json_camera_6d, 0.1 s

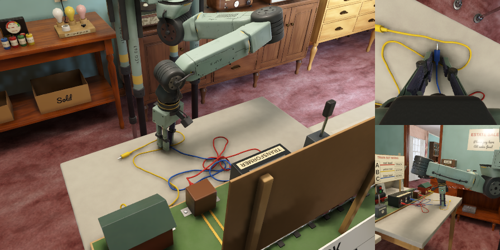R -66 52 964, -8 74 66, 63 -48 61, 23. Base. Camera 650, -1 -79 -61
{"arm": {"position": [-0.066, 0.052, 0.964], "rotation": [-0.775, -0.462, 0.431, 0.627, -0.482, 0.612], "gripper": 0.023}, "base": [0.000, 0.000, 0.000]}

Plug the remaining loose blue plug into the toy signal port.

{"arm": {"position": [-0.067, 0.054, 0.965], "rotation": [-0.775, -0.462, 0.431, 0.627, -0.481, 0.613], "gripper": 0.023}, "base": [0.000, 0.000, 0.000]}
